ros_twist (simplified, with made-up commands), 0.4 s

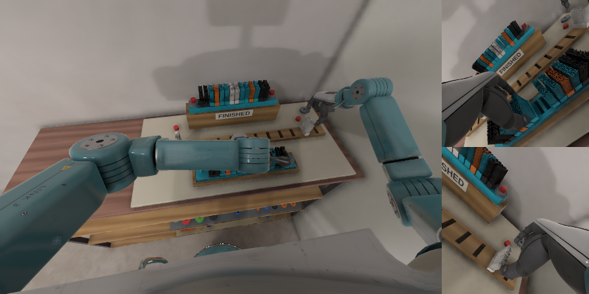R 549 -439 893, 0 0 -100, 100 0 0, 39, tips 15 10 125, 15 84 126, 6 44 74. L 411 -116 885, 2 0 -100, -100 -1 -2, 29, tips 15 -16 124, 16 -76 125, 6 -45 63. Base. Camera 133 -11 1369, 56 -9 -82, -15 -99 0

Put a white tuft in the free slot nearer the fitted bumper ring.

right_twist: {linear: {x: 0.000, y: 0.000, z: 0.000}, angular: {x: 0.00, y: 0.00, z: 0.00}}
right_gripper: {position: 0.039}
right_thumb: {thumb_x: 0.000, thumb_y: 0.000, thumb_z: 0.000}
right_index: {index_x: 0.000, index_y: 0.000, index_z: 0.000}
right_middle: {middle_x: 0.000, middle_y: 0.000, middle_z: 0.000}
left_twist: {linear: {x: -0.001, y: 0.000, z: -0.014}, angular: {x: 0.00, y: 0.00, z: 0.00}}
left_gripper: {position: 0.014}
left_thumb: {thumb_x: 0.000, thumb_y: 0.000, thumb_z: 0.000}
left_index: {index_x: 0.000, index_y: 0.000, index_z: 0.000}
left_middle: {middle_x: 0.000, middle_y: 0.000, middle_z: 0.000}
cmd_vel: {linear: {x: 0.000, y: 0.000}, angular: {z: 0.000}}
